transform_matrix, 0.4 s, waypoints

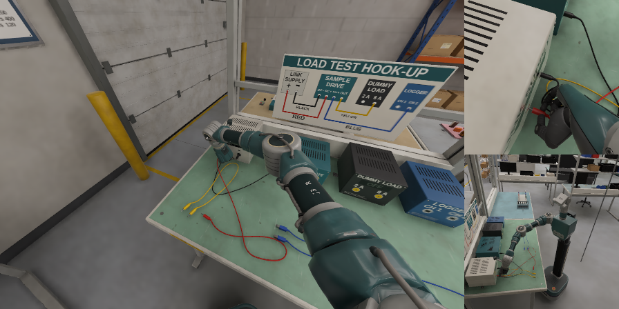R 744 -141 41, 63 16 -76, -55 -60 -58, 0, tips 17 36 106, 19 57 108, 7 45 62, -10 43 56, -22 42 51. Base. Head -16 42. Camera 135 -25 605, 71 -20 -67, -27 -96 0
matrix: 0.543 -0.553 0.631 0.744 -0.788 -0.596 0.156 -0.141 0.290 -0.582 -0.760 0.041; gripper: 0.000; thumb: 0.017 0.036 0.106; index: 0.019 0.057 0.108; middle: 0.007 0.045 0.062; ring: -0.010 0.043 0.056; little: -0.022 0.042 0.051
base: 0.000 0.000 0.000
head: -0.277 0.734

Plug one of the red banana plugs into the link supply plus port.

matrix: 0.536 -0.553 0.638 0.745 -0.788 -0.598 0.143 -0.143 0.302 -0.580 -0.757 0.043; gripper: 0.001; thumb: 0.020 0.055 0.094; index: 0.022 0.038 0.095; middle: 0.007 0.045 0.063; ring: -0.010 0.044 0.055
base: 0.000 0.001 0.000
